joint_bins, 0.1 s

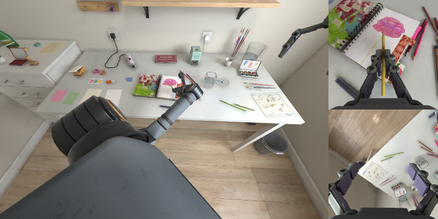R joints 111 -21 4 8 -114 23, 606 9 406, 0 0 -100, 0 100 0, 106. L joints 11 6 100 -41 -91 -116, 523 414 61, 24 73 -64, 95 -31 0, 6. Torso joints 634. Camera 103 55 608, 39 43 -81, 74 -67 0

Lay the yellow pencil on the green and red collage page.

128 128 128 128 128 128 255 128 128 128 128 128 128 0 128
